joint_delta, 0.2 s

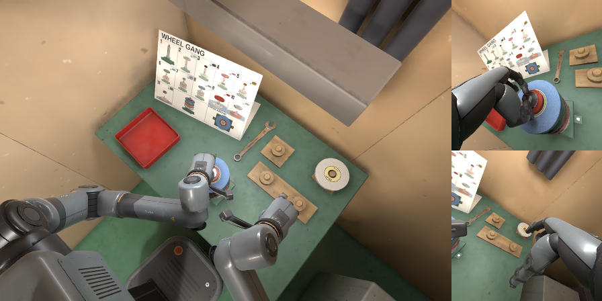R joints 29 42 -41 134 21 -99 63, 495 -100 311, 1 1 -100, 100 0 1, 71, tips 17 -13 122, 29 105 124, 6 44 75, -13 40 66. L joints 10 19 -44 117 -18 -109 84, 471 135 189, 1 0 -100, -72 -69 -1, 6, tips 18 -31 107, 25 -61 109, 6 -45 64, -14 -43 57. Torso joints 810. Base. Camera 352 -91 1076, 22 26 -94, 72 -69 -2

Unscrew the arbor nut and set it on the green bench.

R501499498501498498501499t500500500i500500500m500500500r500500500 L490546496535537550448502t500502500i500499500m500500500r500501500 B500500500
